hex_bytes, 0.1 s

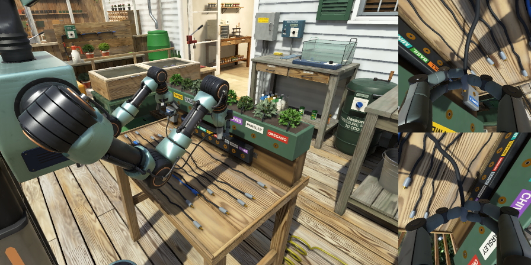R 87 433 798, 18 92 34, 26 -38 89, 5, tips 0 -13 130, 12 8 131, -12 10 132. L -163 476 1104, 14 96 24, -99 13 4, 5, tips 0 12 130, 12 -9 131, -12 -10 132. Base. Camera 629, -1 47 89, 100 3 0

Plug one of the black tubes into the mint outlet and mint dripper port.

84786683B7E8877757FFF80080080080080080080080080084779583D7FD8428C6FFF800800800800800800800800800800800800
